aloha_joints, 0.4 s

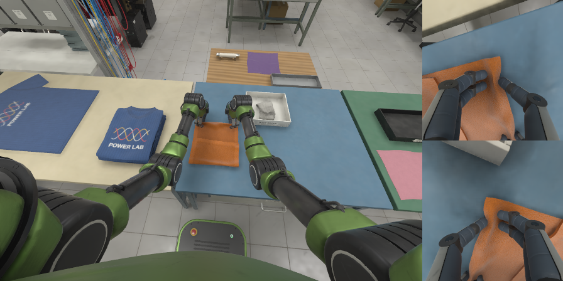R joints -14 34 59 8 -57 166, 705 -59 818, -5 -3 -100, -90 -42 6, 17, tips 0 -17 145, 12 16 147, -12 17 147. L joints -9 31 65 8 -60 167, 699 116 818, -5 2 -100, 94 -34 -6, 18, tips 0 18 145, 12 -17 146, -12 -17 146. Torso joints 610. Base. Camera 102 6 1601, 52 5 -85, 9 -100 0
[-0.152, 0.536, 1.136, 0.134, -1.043, 2.913, 0.15, 0.000, 0.018, 0.145, 0.012, -0.017, 0.146, -0.012, -0.017, 0.146, -0.238, 0.596, 1.035, 0.137, -1.001, 2.906, 0.13, 0.000, -0.017, 0.145, 0.012, 0.016, 0.147, -0.012, 0.017, 0.147, 0.610, 0.000, 0.000, 0.000]

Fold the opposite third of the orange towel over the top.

[-0.149, 0.515, 1.163, 0.136, -1.050, 2.912, 0.06, 0.000, 0.012, 0.146, 0.012, -0.012, 0.147, -0.012, -0.012, 0.147, -0.235, 0.574, 1.066, 0.138, -1.011, 2.903, 0.02, 0.000, -0.010, 0.146, 0.012, 0.010, 0.146, -0.012, 0.009, 0.146, 0.610, 0.000, 0.000, 0.000]
